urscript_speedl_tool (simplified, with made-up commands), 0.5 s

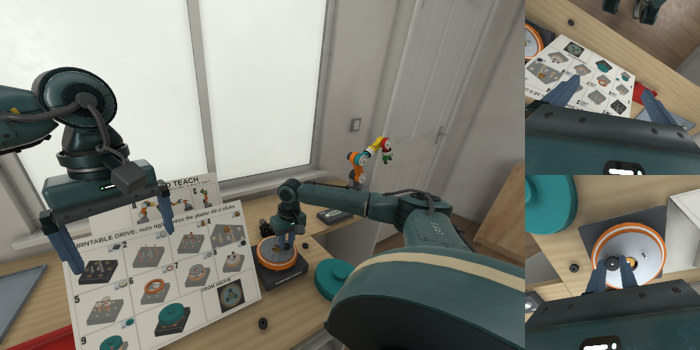R 81 480 501, -1 100 0, -89 0 -45, 24. L -210 218 234, 0 100 0, -74 0 -68, 110. Base. Camera 574, 0 40 91, 100 0 0

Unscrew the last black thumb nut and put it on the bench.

right: speedl(in_tool([0.000, 0.001, 0.000, 0.01, -0.01, -2.24]), a=5)
right: rq_move(211)
left: speedl(in_tool([0.000, 0.000, 0.000, 0.00, 0.00, 0.00]), a=5)
left: rq_move(0)
set_base([0.000, 0.000, 0.000])
